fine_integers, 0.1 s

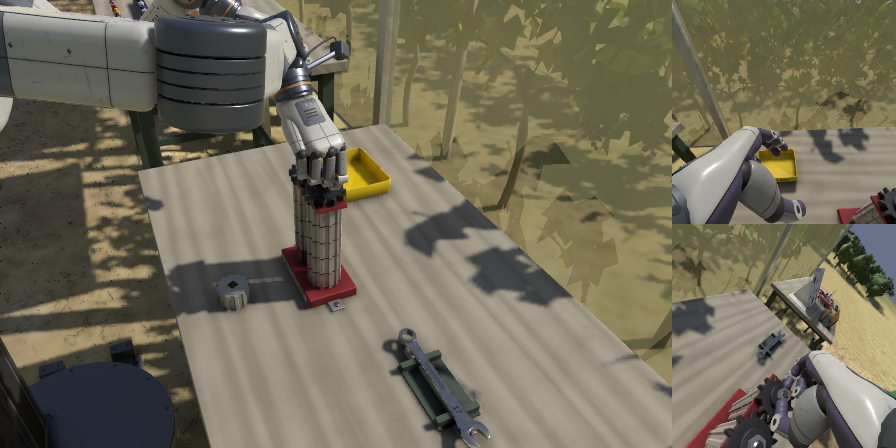R 539 -230 219, 0 0 -100, 18 -98 0, 5, tips 18 31 106, 18 60 107, 6 43 72, -10 40 64, -21 39 58. L 574 40 292, 15 -56 -82, -97 -26 0, 72, tips 15 -3 124, 24 -90 125, 6 -90 125, -10 -40 66, -21 -39 60. Base. Camera 274 -877 677, 32 73 -61, 92 -40 1
53855,-22974,21922,-31263,-2784,-33,549,1756,3107,10577,1832,5988,10732,607,4323,7188,-965,4000,6425,-2110,3908,5777,57396,3962,29192,21316,-16371,6720,7207,1502,-330,12431,2376,-9029,12539,598,-9043,12536,-977,-4002,6627,-2070,-3878,5974,0,0,0

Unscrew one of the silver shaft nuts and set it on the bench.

53878,-22938,21919,-31186,-3609,-28,0,1799,3749,10327,1984,5289,10433,606,4323,6900,-965,3998,6135,-2013,3960,5484,57421,4029,29174,21313,-16362,6718,7211,1512,-305,12429,2383,-9048,12538,601,-8941,12535,-984,-4007,6551,-2037,-3880,5980,-1,13,1
